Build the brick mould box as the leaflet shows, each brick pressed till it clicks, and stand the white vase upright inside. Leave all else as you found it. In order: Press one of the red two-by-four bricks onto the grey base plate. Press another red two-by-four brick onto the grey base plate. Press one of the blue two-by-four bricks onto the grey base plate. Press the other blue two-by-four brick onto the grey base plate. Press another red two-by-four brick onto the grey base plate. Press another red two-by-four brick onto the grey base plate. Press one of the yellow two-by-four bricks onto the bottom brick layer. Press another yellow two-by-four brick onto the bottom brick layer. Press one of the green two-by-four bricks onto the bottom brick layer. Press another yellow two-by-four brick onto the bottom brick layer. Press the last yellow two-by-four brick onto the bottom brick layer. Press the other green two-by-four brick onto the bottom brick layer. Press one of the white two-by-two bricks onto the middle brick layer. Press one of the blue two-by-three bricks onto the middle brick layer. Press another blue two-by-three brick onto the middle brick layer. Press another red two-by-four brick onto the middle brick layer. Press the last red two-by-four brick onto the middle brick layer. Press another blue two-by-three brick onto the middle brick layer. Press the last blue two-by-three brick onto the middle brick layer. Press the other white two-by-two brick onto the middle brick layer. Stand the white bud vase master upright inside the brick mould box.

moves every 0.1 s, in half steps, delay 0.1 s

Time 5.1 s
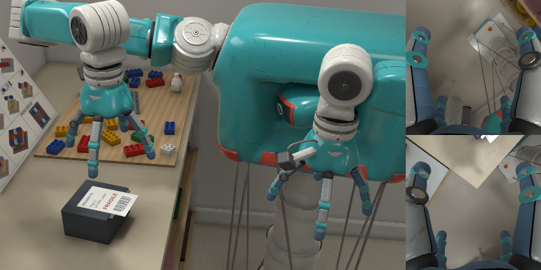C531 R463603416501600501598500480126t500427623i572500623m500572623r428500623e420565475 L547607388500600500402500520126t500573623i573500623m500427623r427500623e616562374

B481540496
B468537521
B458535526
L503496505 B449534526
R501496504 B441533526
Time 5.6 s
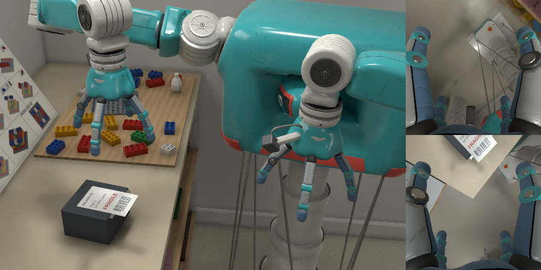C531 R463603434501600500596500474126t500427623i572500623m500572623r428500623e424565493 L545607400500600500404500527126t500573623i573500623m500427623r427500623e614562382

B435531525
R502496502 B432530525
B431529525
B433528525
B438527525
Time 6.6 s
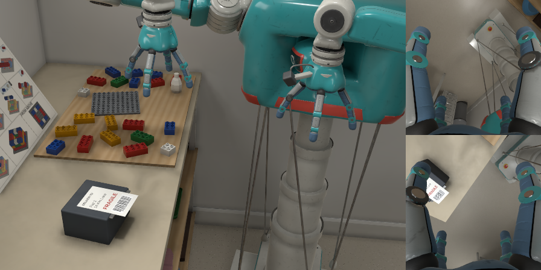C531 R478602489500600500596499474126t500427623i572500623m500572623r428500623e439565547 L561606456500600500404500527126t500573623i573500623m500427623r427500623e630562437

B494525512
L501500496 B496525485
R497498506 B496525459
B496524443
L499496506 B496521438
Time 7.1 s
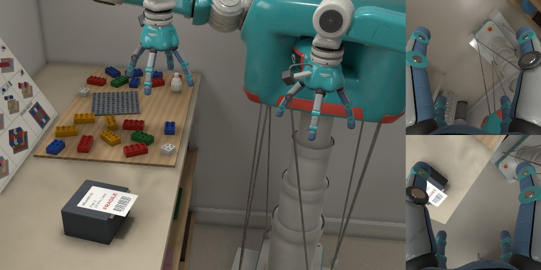C531 R478603494501600500595500470126t500427623i572500623m500572623r428500623e441565555 L559607458500600500405500530126t500573623i573500623m500427623r427500623e628562437

R500498498 B496520434
B496519431
L500496504 B496516441
B496513458
B497511471
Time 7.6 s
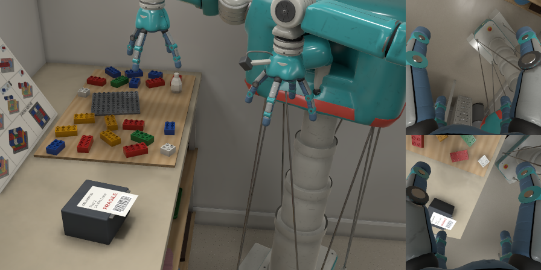C531 R472602524500600500585499448126t500427623i572500623m500572623r428500623e452565593 L542606469500600500415500553126t500573623i573500623m500427623r427500623e602562431

R499498496 B497511484
R500498498 L502498500
hold
hold
hold
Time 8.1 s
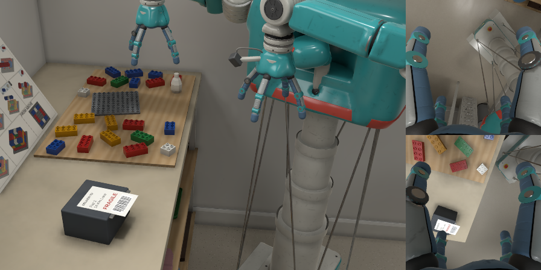C531 R472603528500600500583500444126t500427623i572500623m500572623r428500623e454565597 L540606470500600500417500556126t500573623i573500623m500427623r427500623e599562431

R480512504500492500500t500503500i497500500m500497500r503500500 B500500500
R461530509500480500500t500512500i489500500m500489500r511500500
R444552516500466500500i488500500m500488500r512500500
R438566526500454500500t500510499i489500499m500489499r511500499
R441572535500446502500t500507499i490500499m500490499r510500499
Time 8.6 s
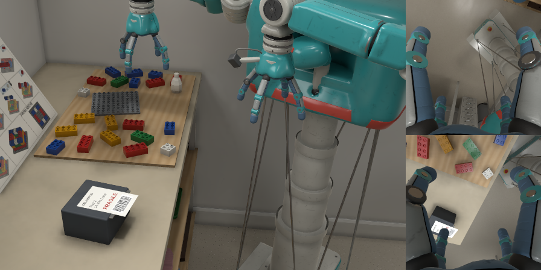C531 R464610529501600500590499457113t500437624i563500624m500563624r437500624e455565601 L539607469500600500417500556126t500573623i573500623m500427623r427500623e599562430

R448574538500442502500t500506500i489500500m500489500r511500500
R457574542500440500500t500505500i488500500m500488500r512500500
R466574547500440500500t500505500i488500500m500488500r512500500
R475574553500440502500t500507500i488500500m500488500r512500500
R482576556500440502500t500508500i495500500m500495500r505500500
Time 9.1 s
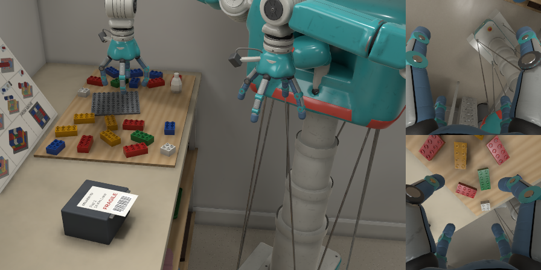C531 R450631540501600500600499509088t500446623i547500623m500547623r453500623e460562610 L539607470500600500417500556126t500573623i573500623m500427623r427500623e599562431

R492580556500442500500t500509500i495500500m500495500r505500500
R502580557500444500500t500509500i497500500m500497500r503500500
R510576553500452500500t500501500i498500500m500498500r502500500
R514570546500462500500t500507499i485500497m500485497r515500497
R514554534500478500500t500503500i499500500m500499500r501500500
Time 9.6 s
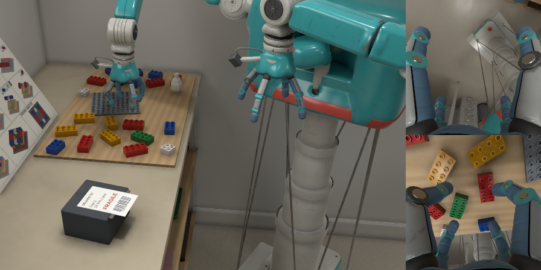C531 R449653555500600500581500558069t500458623i540500623m500540623r460500623e463559614 L539607470500600500417500556126t500573623i573500623m500427623r427500623e599562431

R512536522500490500500t500509499i489500498m500489498r511500498
R508518511t500501500i506500501m500506501r494500501
hold
Rt500498501
hold
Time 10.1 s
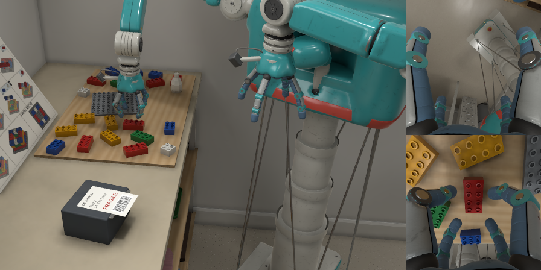C531 R451662560500600500575499567059t500463622i535500623m500535623r465500623e463562615 L539607470500600500417500556126t500573623i573500623m500427623r427500623e599562431

hold
hold
hold
R500496500
hold
R500496502
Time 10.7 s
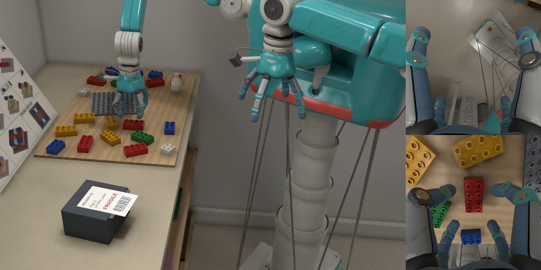C531 R451662560500600500575499566064t500462623i539500623m500539623r461500623e463562615 L539607470500600500417500556126t500573623i573500623m500427623r427500623e599562431

R500496502
hold
hold
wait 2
Re501510506
Re504514513
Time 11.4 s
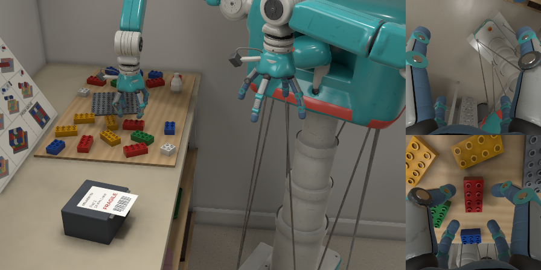C531 R451662560500600500575500566064t500462623i539500623m500539623r461500623e463561615 L539607470500600500417500556126t500573623i573500623m500427623r427500623e599562431

hold
R502498500e502516512
Re503526518
Re506534523
Re509542525
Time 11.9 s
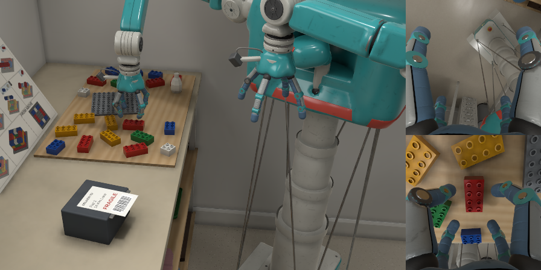C531 R451662560500600500575500566064t500462623i539500623m500539623r461500623e464566618 L539606470500600500417500556126t500573623i573500623m500427623r427500623e599562431

Re511554528
R502498500e514562530
Re518574529
Re516566521
hold
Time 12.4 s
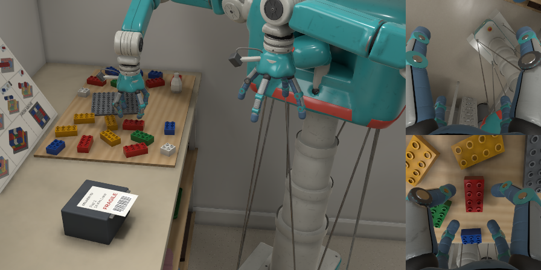C531 R451662560500600500575500566064t500462623i539500623m500539623r461500623e467581625 L539607470500600500417500556126t500573623i573500623m500427623r427500623e599562431

hold
hold
hold
R505518503498498498500
R507536503
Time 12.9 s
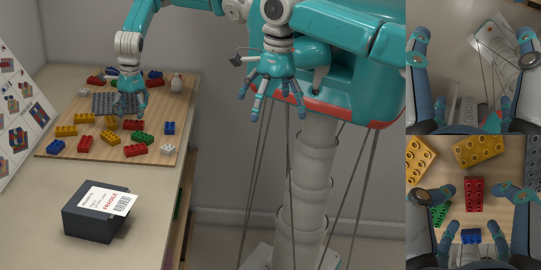C531 R451662560500600500575500566064t500462623i539500623m500539623r461500623e468585627 L539606470500600500417500556126t500573623i573500623m500427623r427500623e599562431

R504542501498500498500
R502538500t500505500i496500500m500496500r504500500
R502526502i495500500m500495500r505500500
R500512502t500505500
Rt500506500i495500500m500495500r505500500
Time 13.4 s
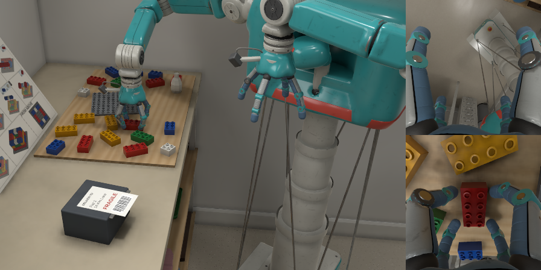C531 R452672560501600499574500567056t500466623i536500623m500536623r464500623e469593627 L539607470500600500417500556126t500573623i573500623m500427623r427500623e599562431

Rt500506500i495500500m500495500r505500500
Rt500506500i495500500m500495500r505500500
Rt500506500i495500500m500495500r505500500
Rt500500499i501500500m500495500r505500500
R500494502t500506498i492500498m500492498r507500498
R499476504t500519492i475500490m500476490r524500490
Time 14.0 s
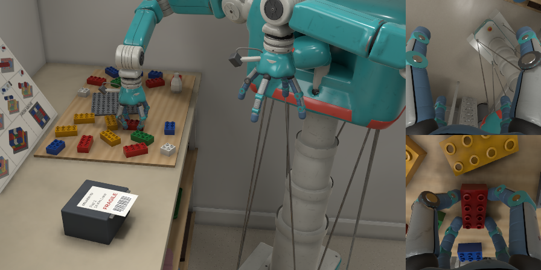C531 R452672561501600499575500567046t500471624i531500623m500531623r470500623e469593627 L539607470500600500417500556126t500573623i573500623m500427623r427500623e599562431

R492458510500504500500t500529485i461500478m500463478r536500479
R478448522500522500500t500531482i459500473m500459473r540500474e509460519
R464448537500544500500i460500474m500461474r538500475
R454464547500560500500
R450482550500568500500
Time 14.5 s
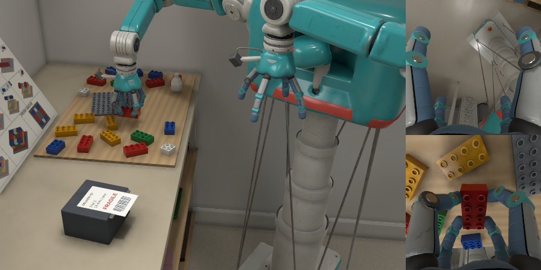C531 R447662565501600499585500553040t500474622i528500622m500528622r473500622e471585630 L539606470500600500417500556126t500573623i573500623m500427623r427500623e599562431

R450494548502572500500t500529483
R452498547502574500500
R452502549502574500500
R450508550500574500500
R450516550500570500500
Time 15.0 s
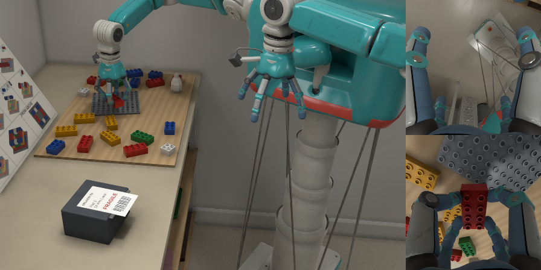C531 R433660579501600499599499487040t500474622i528500622m500528622r473500622e475586634 L539607470500600500417500556126t500573623i573500623m500427623r427500623e599562431

R452524547500564500500
R462528537500544500500
R472526525502522500500
R486516515502508500500
R497508505
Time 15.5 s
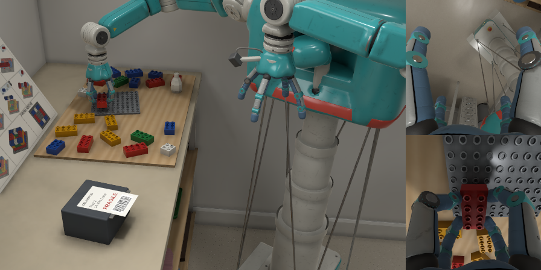C531 R422667590501600499582498442040t500474622i528500622m500528622r473500622e475592633 L539606470500600500417500556126t500573623i573500623m500427623r427500623e599562431

hold
hold
hold
R500498502498498502500
R499500504
R498506502
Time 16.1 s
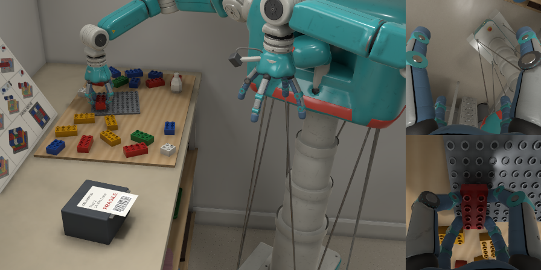C531 R421669590500600499581499442040t500474622i528500622m500528622r473500622e475592633 L539607470500600500417500556126t500573623i573500623m500427623r427500623e599562431

R498512500500498500500
R500514500
R500516502
R500522502
R500526502
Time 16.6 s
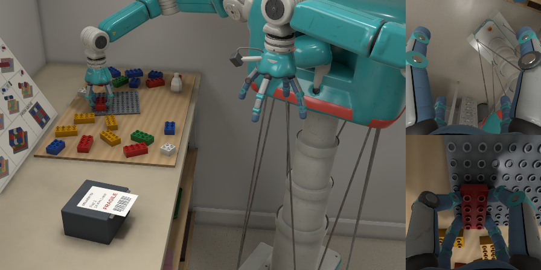C531 R421671590500600498582499443040t500475622i529500622m500528622r473500622e475594632 L540606470500600500417500556126t500573623i573500623m500427623r427500623e599562431

R500524502
hold
hold
R500510502t500523488i468500483m500468483r531500483
R502500502t500508497i488500496m500488496r512500496
